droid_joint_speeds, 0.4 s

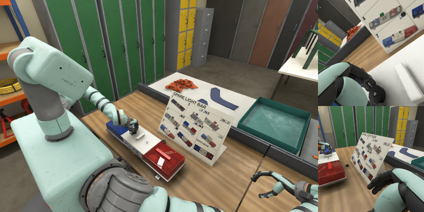R joints 41 61 -16 41 162 -131 7, 440 -453 214, -46 54 -71, 76 64 0, 49, tips 12 8 105, 18 70 106, 3 70 105. L joints 58 62 -84 132 58 -104 142, 380 204 106, 0 0 -100, -95 -31 0, 35, tips 13 -15 105, 18 -63 106, 3 -62 105. Torso joints 356. Base. Camera -39 -415 806, 59 57 -57, 69 -72 -1

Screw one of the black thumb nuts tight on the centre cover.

[0.01, -0.01, -0.01, -0.03, 0.00, -0.01, 0.00, 0.39, 0.000, 0.000, 0.000, 0.000, 0.000, 0.000, 0.000, 0.000, 0.000, 0.00, -0.01, 0.00, -0.01, 0.01, 0.00, 0.00, 0.74, 0.000, -0.011, 0.000, 0.000, 0.019, 0.000, 0.000, 0.015, 0.000, 0.000, 0.000, 0.000, 0.000]
